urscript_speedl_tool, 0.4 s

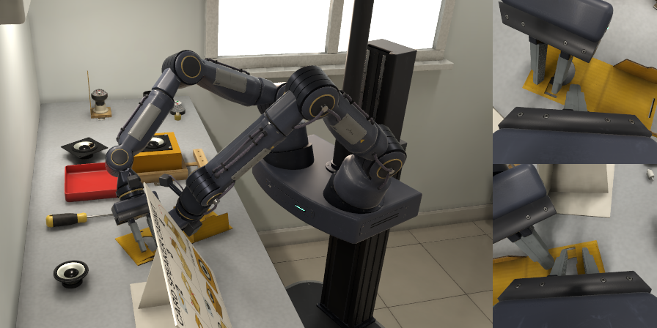R -196 830 1127, 41 70 -58, -85 7 -52, 28. L -153 829 1159, -41 86 30, 59 0 81, 0. Base. Camera 854, 2 47 88, 100 -5 0

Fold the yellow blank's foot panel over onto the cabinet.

speedl(in_tool([0.001, -0.002, -0.001, 0.00, 0.00, 0.00]), a=5) # right
rq_move(189) # right
speedl(in_tool([0.015, 0.102, -0.138, 0.24, 0.09, -0.28]), a=5) # left
rq_move(167) # left
set_base([0.000, 0.000, 0.000])
